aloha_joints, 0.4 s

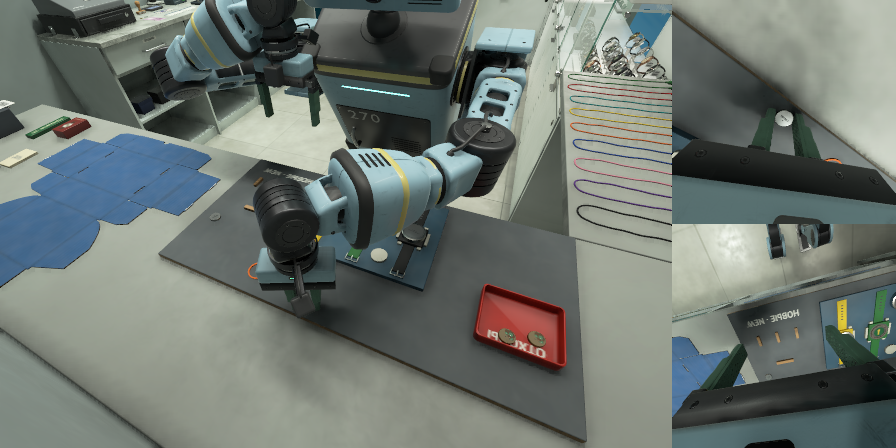R joints 128 31 -57 126 -63 115 -78, 341 -130 180, 0 0 -100, 0 100 0, 110. L joints 123 6 -84 48 -93 95 68, 657 71 24, 0 0 -100, 44 -90 0, 25. Torso joints 328. Base. Camera 869 262 493, -61 -35 -71, -45 89 -5
[2.148, 0.100, -1.472, 0.842, -1.627, 1.654, 1.192, 0.23, 2.232, 0.541, -1.000, 2.194, -1.107, 2.007, -1.359, 1.00, 0.328, 0.000, 0.000, 0.000]

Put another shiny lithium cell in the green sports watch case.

[2.152, 0.101, -1.471, 0.845, -1.626, 1.657, 1.194, 0.18, 2.233, 0.541, -1.000, 2.194, -1.107, 2.007, -1.359, 1.00, 0.328, 0.000, 0.000, 0.000]
